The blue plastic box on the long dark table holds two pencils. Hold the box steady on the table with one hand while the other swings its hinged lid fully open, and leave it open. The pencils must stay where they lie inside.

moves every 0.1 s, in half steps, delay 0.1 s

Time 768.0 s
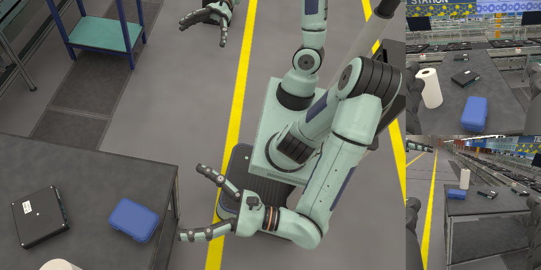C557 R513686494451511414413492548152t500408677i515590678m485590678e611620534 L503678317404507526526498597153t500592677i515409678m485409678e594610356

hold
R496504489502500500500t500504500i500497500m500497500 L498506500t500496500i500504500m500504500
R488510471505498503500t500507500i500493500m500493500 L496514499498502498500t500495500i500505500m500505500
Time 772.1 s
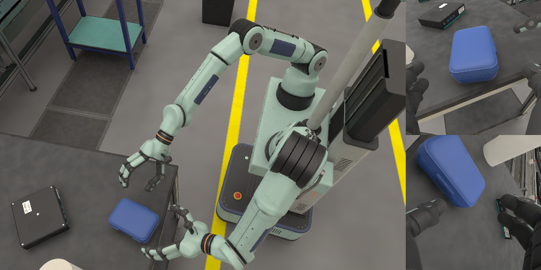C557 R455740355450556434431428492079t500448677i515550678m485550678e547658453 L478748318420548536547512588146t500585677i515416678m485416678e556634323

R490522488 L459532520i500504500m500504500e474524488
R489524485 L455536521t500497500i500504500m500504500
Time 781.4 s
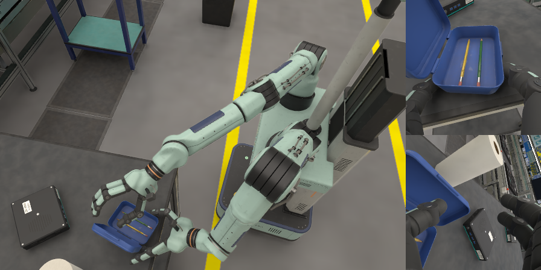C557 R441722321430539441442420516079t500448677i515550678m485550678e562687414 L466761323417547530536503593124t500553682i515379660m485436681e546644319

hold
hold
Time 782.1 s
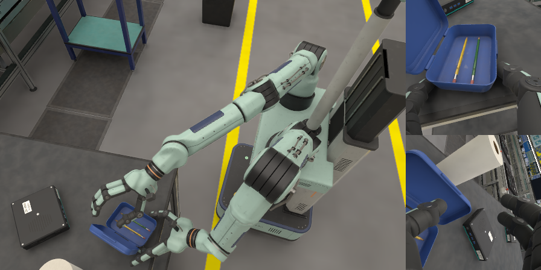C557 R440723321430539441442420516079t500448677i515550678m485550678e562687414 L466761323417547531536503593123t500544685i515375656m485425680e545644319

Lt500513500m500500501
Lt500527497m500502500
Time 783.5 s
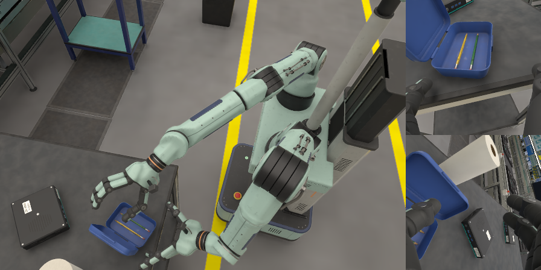C557 R443717326433541438440421513102t500437677i515561678m485561678e562676417 L475758319417547530536503593153t500599673i515374655m485422679e549641319

R531462545505486495500t500489500i500512500m500512500 L564448477
R533462548505484495500t500488500i500511500m500511500e509428545 L560440478
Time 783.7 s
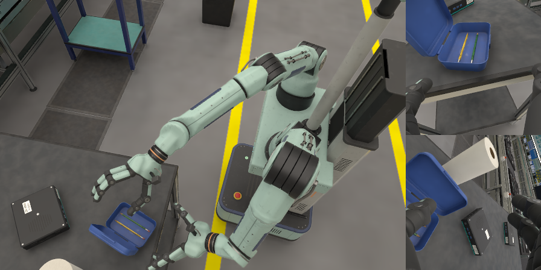C557 R446714330436543436439421509116t500430677i515569678m485569678e562667422 L482754317417547530536503593153t500599673i515374655m485422679e554638319

R529468547506486493500t500489500i500511500m500511500e510440539 L551440482
R526474540505488495500t500488500i500511500m500511500e509452533 L540446486
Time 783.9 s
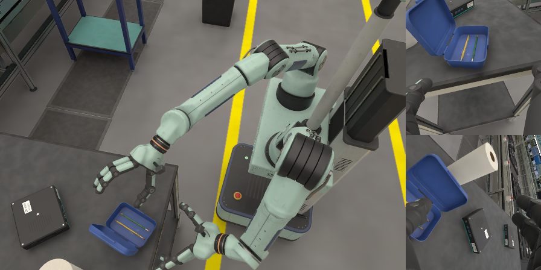C557 R450710335440545434437422504130t500423677i515576678m485576678e563658427 L488747315417547530536503593153t500599673i515374655m485422679e560633322

R522480533503490495500i500511500m500511500 L529454488
R515488526503492496500t500494501i500509500m500509500 L520466492
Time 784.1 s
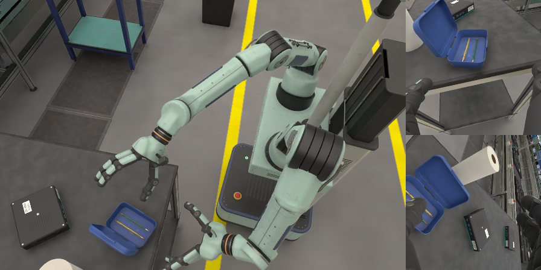C557 R453707340444547432435424500148t500414677i515585678m485585678e564651433 L493741313417547530536503593153t500599673i515374655m485422679e567627326

R507492516t500497501 L511478496
R505500507502498498500t500495500 L504490499
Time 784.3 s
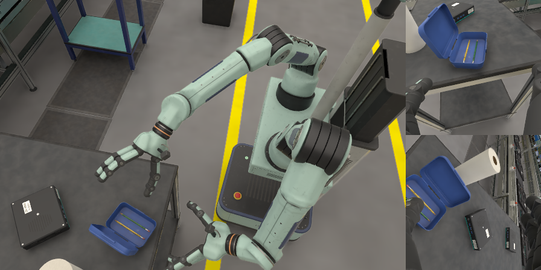C557 R454706342446548431435424498152t500411677i515590678m485590678e565649434 L494738313417547530536503593153t500599673i515374655m485422679e568626328

hold
hold
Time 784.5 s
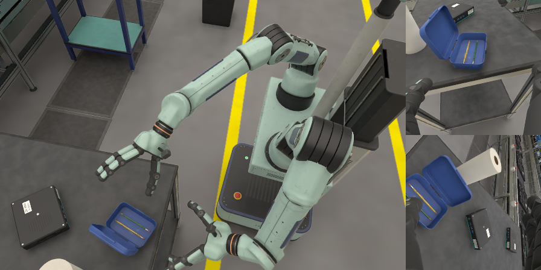C557 R454706342446549431435424497152t500409677i515591678m485591678e565649434 L494738313417547531536503593153t500599673i515374655m485422679e569626328

L500500500
hold
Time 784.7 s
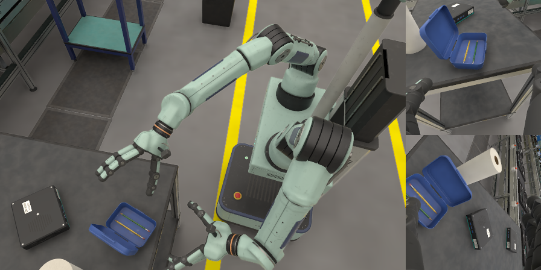C557 R454706342446549431435424497152t500408677i515591678m485591678e565649434 L494738312417547531536503593153t500599673i515374655m485422679e569626328

hold
hold
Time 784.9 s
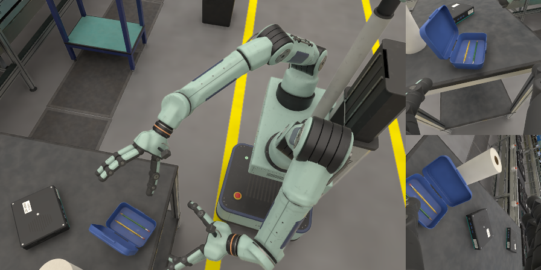C557 R454706342446549431435424497152t500408677i515591678m485591678e565649434 L494738312417547531536503593153t500599673i515374655m485422679e569626328

hold
hold
